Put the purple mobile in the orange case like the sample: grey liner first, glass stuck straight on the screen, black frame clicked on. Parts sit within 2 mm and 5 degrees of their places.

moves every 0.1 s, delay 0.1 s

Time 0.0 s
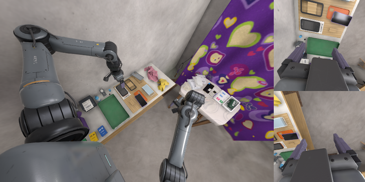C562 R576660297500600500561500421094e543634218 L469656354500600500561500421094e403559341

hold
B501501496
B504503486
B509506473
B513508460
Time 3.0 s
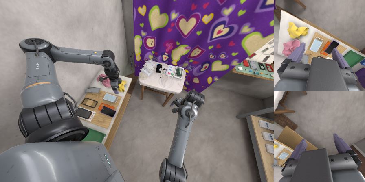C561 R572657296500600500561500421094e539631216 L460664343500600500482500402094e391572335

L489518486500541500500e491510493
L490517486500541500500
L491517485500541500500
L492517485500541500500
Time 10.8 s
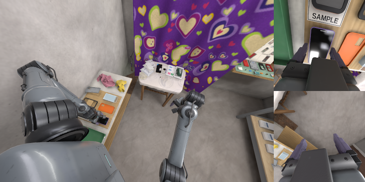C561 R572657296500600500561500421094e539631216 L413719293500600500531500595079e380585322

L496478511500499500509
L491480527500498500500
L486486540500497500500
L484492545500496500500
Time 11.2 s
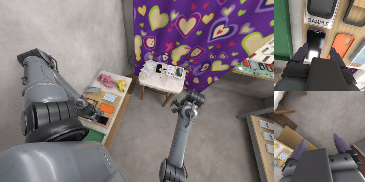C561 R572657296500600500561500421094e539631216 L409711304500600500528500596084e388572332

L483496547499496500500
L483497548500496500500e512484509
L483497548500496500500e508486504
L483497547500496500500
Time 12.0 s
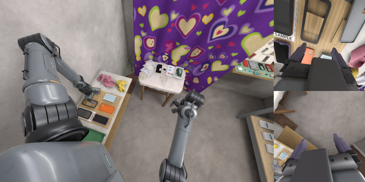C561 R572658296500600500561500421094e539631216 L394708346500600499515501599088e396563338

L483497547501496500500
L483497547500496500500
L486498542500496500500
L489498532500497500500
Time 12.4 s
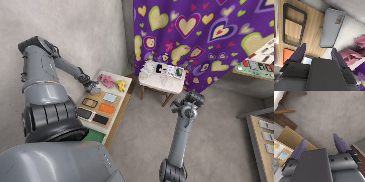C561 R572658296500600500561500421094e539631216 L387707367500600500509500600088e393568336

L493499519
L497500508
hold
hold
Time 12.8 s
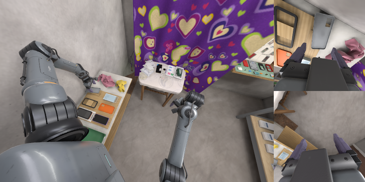C561 R572658296500600500561500421094e539631216 L385707372500600499508501600088e391570334

hold
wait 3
L497505503498500502500
L494510504496500502500e487527488
L492511502495499502500e487536485
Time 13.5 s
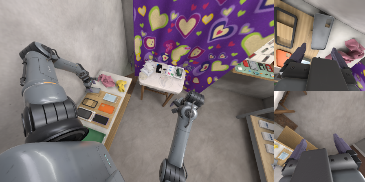C561 R572658296500600500561500421094e539632216 L384708373499600498508503600088e388576332

L491511502494499502500
L493512501493500502500
L494513500493500502500
L495513498493500502500
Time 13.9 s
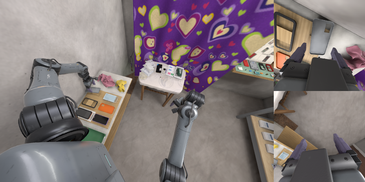C561 R573658297500600500561500421094e540632218 L382713375496599488507512599088e391594330

L497512499495500502500
L497512499496499501500
L496510501497500501500
L498509503
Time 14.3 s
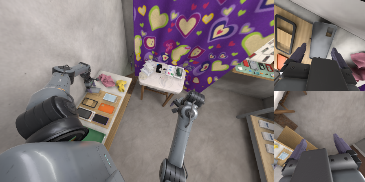C561 R572657296500600500561500421094e539631216 L379718372495598480506520598088e399602330

L499508501500500501500
L499505500
hold
hold
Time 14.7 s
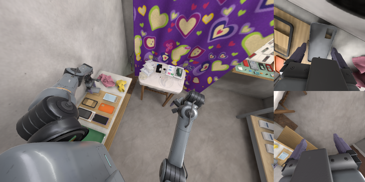C561 R572657296500600500561500421094e539631216 L379721373494598480506521598088e407608331

L499500500500500500484
hold
hold
hold
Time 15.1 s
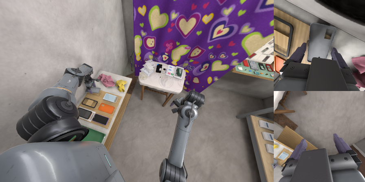C561 R572657296500600500561500421094e539631216 L378721373494598480506521598086e407608331

hold
hold
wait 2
L502491498e478479501
L504481497e463462501
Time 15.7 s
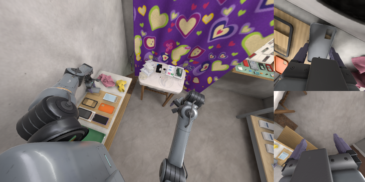C561 R572657296500600500561500421094e539631216 L378721373494598480506521598074e407608331

L507476494501501500500
L515481487502502499500
L520485481502503499500
L526493472502504498500
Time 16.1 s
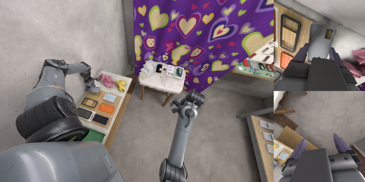C561 R573658297500600500561500421094e540632218 L384712370493598482509519598074e392584333

L531500464503505497500
L533503460504505496500
L533502461504504496500
L532502461503504497500
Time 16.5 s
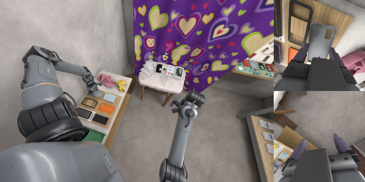C561 R572657296500600500561500421094e539631216 L397711353496599488516513598074e390572333

L532502462503505497500
L531502462503505497500
L531502463503505497500
L532502462503505496500
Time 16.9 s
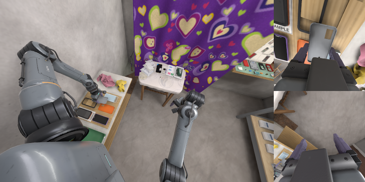C561 R572657296500600500561500421094e539631216 L411712336499600493523507597074e390571333

L530503464503505496500
L525506470503504497500
L519509479502502498500
L510513489501501499500
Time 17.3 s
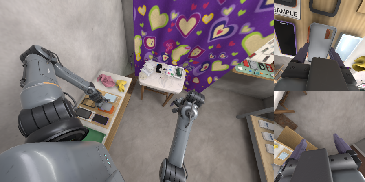C561 R572657296500600500561500421094e539631216 L423714322504600498530501595074e388577332

L503513497
L500508500
hold
hold
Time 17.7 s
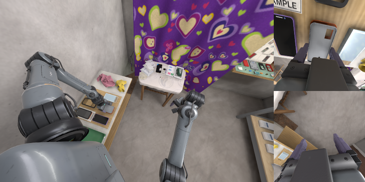C561 R572657296500600500561500421094e539631216 L425719320504600498530500595074e388581330

L499502500
L499504500
L499505499
L500504500
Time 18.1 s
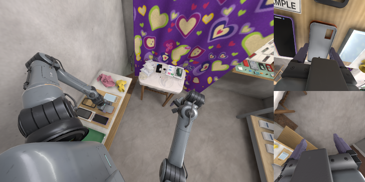C561 R572657296500600500561500421094e539631216 L424720320505600498530500595074e387582330

L498502501
L496501502
L496501501501500502500
L499502500501500503500
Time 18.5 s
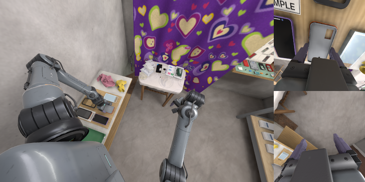C561 R572657296500600500561500421094e539631216 L423721320504600499530500595074e387583330

L501504500501500503500
L500505500
L500503500500500501500
hold
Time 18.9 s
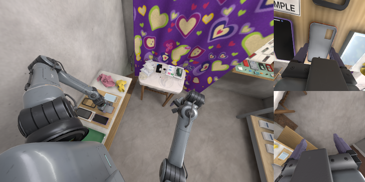C561 R572657296500600500561500421094e539631216 L423722320500600500530500595074e387585329

hold
L500501500
L499501500500500500509
L499500500
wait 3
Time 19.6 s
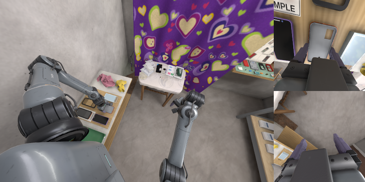C561 R572657296500600500561500421094e539631216 L423722320500600500530500595076e387585329

hold
L501499500
L501491500
L500483498
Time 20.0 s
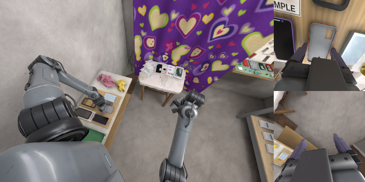C561 R572657296500600500561500421094e539631216 L423720320500600500530500595083e387583330

L498476489
L498474476
L498480466
L498488460
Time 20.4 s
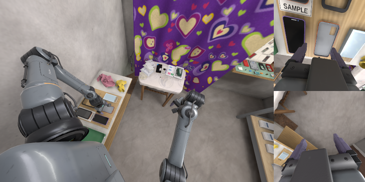C561 R572657296500600500561500421094e539631216 L423710311500600500530500595083e388574332

L498490457
L498491459
L498493468
L498495477
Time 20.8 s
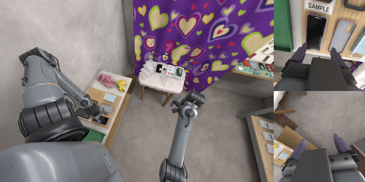C561 R572657296500600500561500421094e539631216 L422706295500600500530500595083e387575331

L500497489
hold
L500500500
hold
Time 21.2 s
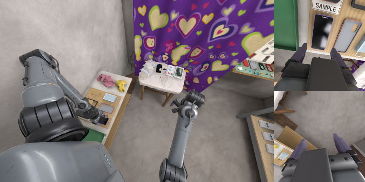C561 R572657296500600500561500421094e539631216 L421705291500600500530500595083e386577330

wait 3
L496505502
L491511503
L485519503
L481524505
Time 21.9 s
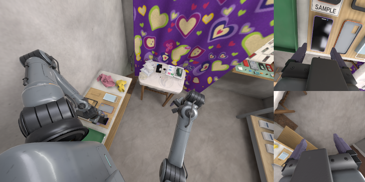C561 R572657296500600500561500421094e539631216 L419709292500600500530500595083e386579329

L485522504
L491518503
L496514501
L499510500
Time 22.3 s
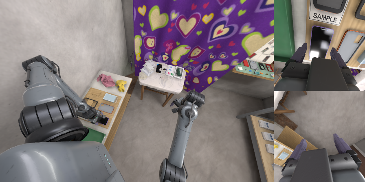C561 R572657296500600500561500421094e539631216 L413717293500600500530500595083e384583327

L500505500
hold
L500500500
L500500500500501500484
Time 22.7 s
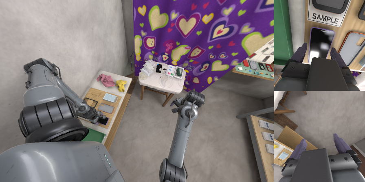C561 R572657296500600500561500421094e539631216 L413720293500600500530500595083e384586326

hold
hold
hold
hold
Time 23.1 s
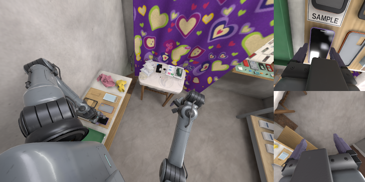C561 R572657296500600500561500421094e539631216 L413720293500600500531500595070e384586326

hold
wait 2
L500490500
L501480504
L505481521501499501500
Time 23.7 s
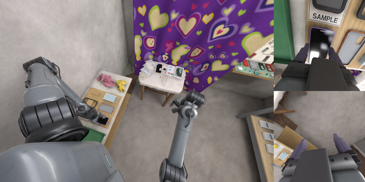C561 R572657296500600500561500421094e539631216 L413716294500600500531500595070e385582328

L510488537501499502500
L513494545500500502500
L512498547500500502500
L511502541501500502500
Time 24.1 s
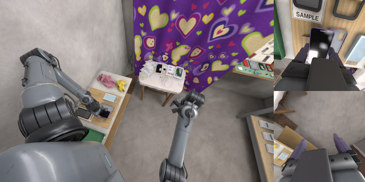C561 R572657296500600500561500421094e539631216 L418713312497600501531500595070e388576332

L509506532
L505511518500499501500
L502513507
L501509500
